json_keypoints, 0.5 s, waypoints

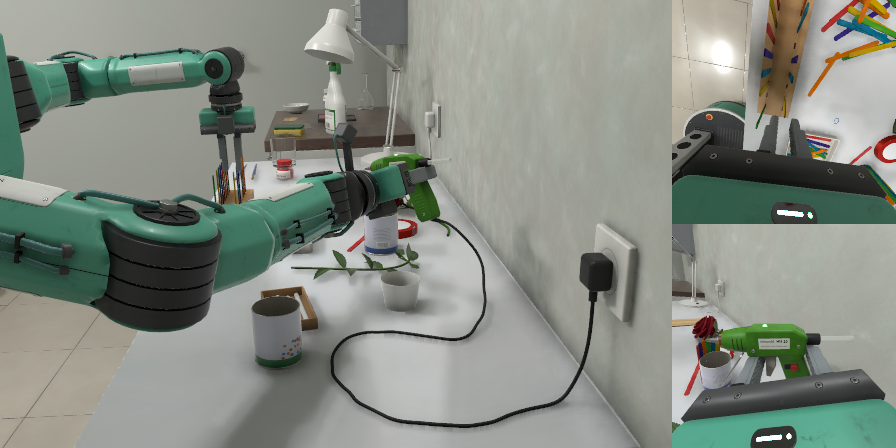R 735 241 181, 68 74 -3, 69 -62 37, 55. L 379 577 138, 0 5 -100, 100 5 0, 17. Base. Camera 636 -801 438, -3 95 -30, 100 2 -4
{"right": {"points": [653.4, 152.8, 184.4, 708.6, 264.5, 167.3, 760.7, 217.6, 194.9]}, "left": {"points": [379.1, 570.8, 258.1, 397.5, 577.8, 138.2, 360.2, 575.8, 138.2]}, "base": [0.0, 0.0, 0.000]}

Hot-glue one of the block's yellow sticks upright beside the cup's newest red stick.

{"right": {"points": [652.4, 153.3, 185.7, 708.1, 264.7, 168.2, 760.0, 217.7, 195.8]}, "left": {"points": [379.5, 570.7, 243.2, 397.9, 577.7, 123.4, 360.6, 575.7, 123.4]}, "base": [0.1, -0.5, 0.000]}
